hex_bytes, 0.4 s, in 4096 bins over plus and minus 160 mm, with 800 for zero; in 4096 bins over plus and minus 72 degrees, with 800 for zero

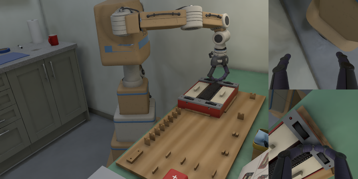R 396 521 1099, 0 100 0, 97 0 24, 3, tips 0 -10 130, 0 9 131. L 16 946 1617, 9 100 -1, -82 7 -57, 126, tips 0 75 146, 0 -74 147. Base. Camera 1409, -4 43 90, 100 9 0

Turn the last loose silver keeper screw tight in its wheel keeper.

7FD8017FF8027FCA8AFFF800800800800800800800800800800800800000800800800800800800800800800
